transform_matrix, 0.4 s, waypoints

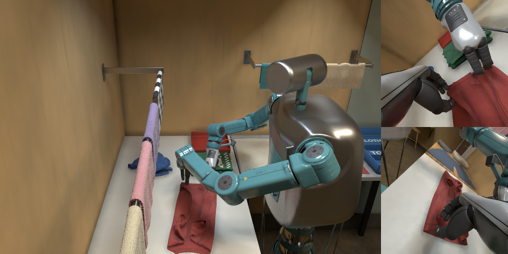R 363 -197 57, 0 -1 -100, 36 93 -1, 25, tips 15 27 125, 21 66 125, 4 66 126. L 483 -160 72, -1 0 -100, -15 99 1, 26, tips 16 -25 124, 21 -66 125, 4 -66 125. Base. Camera 478 1131 986, -1 -89 -45, -100 1 0
right matrix: -0.933 0.360 0.001 0.363 0.360 0.933 -0.008 -0.197 -0.004 -0.007 -1.000 0.057; gripper: 0.025; thumb: 0.015 0.027 0.125; index: 0.021 0.066 0.125; middle: 0.004 0.066 0.126
left matrix: -0.988 -0.151 -0.007 0.483 -0.151 0.988 0.004 -0.160 0.006 0.005 -1.000 0.072; gripper: 0.026; thumb: 0.016 -0.025 0.124; index: 0.021 -0.066 0.125; middle: 0.004 -0.066 0.125
base: 0.000 0.000 0.000

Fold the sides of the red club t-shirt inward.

right matrix: -0.973 0.232 0.002 0.364 0.232 0.973 -0.003 -0.193 -0.002 -0.002 -1.000 0.038; middle: 0.004 0.067 0.125
left matrix: -0.999 -0.045 -0.001 0.487 -0.045 0.999 -0.002 -0.198 0.001 -0.002 -1.000 0.040; gripper: 0.015; thumb: 0.016 -0.034 0.123; index: 0.021 -0.060 0.124; middle: 0.004 -0.063 0.125
